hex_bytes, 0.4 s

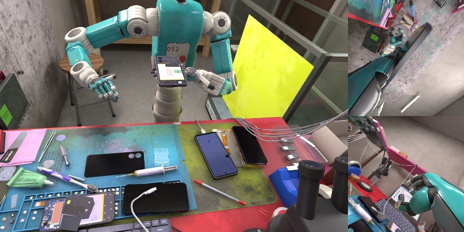R -118 365 434, 65 49 -58, 25 -86 -44, 8, tips 11 19 72, 11 44 73, 4 29 49, -7 26 43, -14 26 40. L 26 272 515, -47 -88 -7, 87 -47 14, 20, tips 36 -69 49, 18 -96 63, 2 -101 67, -12 -96 64, -26 -82 55. Camera 1273, 7 68 73, 100 -10 0

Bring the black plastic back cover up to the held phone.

7657578B79FE55198DDF5800800800800800800800800800800800800800800800800800800800800800ADF80B80C7FE8008008008008008008008008007FD80A816
